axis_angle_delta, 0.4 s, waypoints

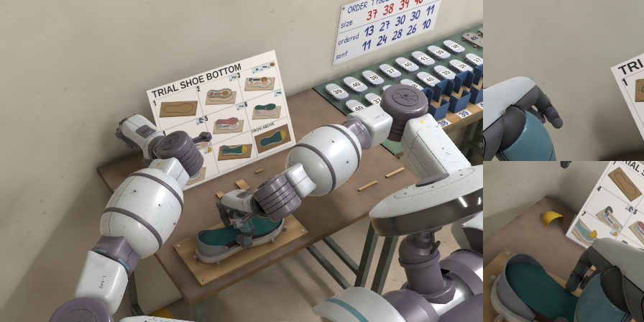R 612 125 54, 3 5 -100, 100 -2 2, 26, tips 25 26 134, 25 89 136, 8 55 79. L 873 264 212, 52 3 -85, -81 -28 -51, 49, tips 21 -11 153, 21 -106 155, 8 -54 93. Base. Camera -260 717 1249, 61 -42 -67, -55 -84 3

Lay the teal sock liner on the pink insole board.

right position: 0.0 0.0 -1.2; rotation: 0.92 -0.35 0.15 0.1; gripper: 1.1; thumb: 0.0 0.4 -0.1; index: 0.1 -0.6 -0.2; middle: 0.0 0.0 0.0
left position: 0.0 0.0 0.0; gripper: 4.8; thumb: 0.0 0.1 0.0; index: 0.0 0.0 0.0; middle: 0.0 0.0 0.0
base: 0.0 0.0 0.0
